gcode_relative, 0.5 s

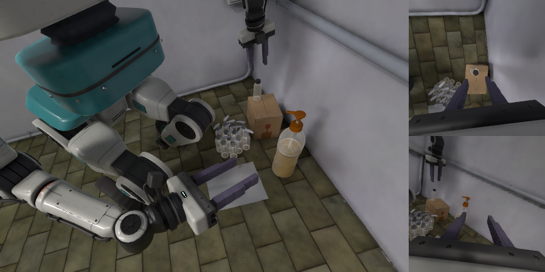R 405 -16 420, 42 88 -20, 90 -37 24, 64. L 236 524 363, 7 17 -98, 68 72 17, 50. Camera 500 -226 833, -43 49 -76, 84 52 -15

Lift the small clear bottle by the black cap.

T1 G91 G1 X-2.1 Y30.9 Z-6.1 A-3.1 B-1.9 C3.6 S63.7
T2 G91 G1 X5.2 Y15.1 Z-27.5 A-8.5 B3.1 C11.0 S50.0
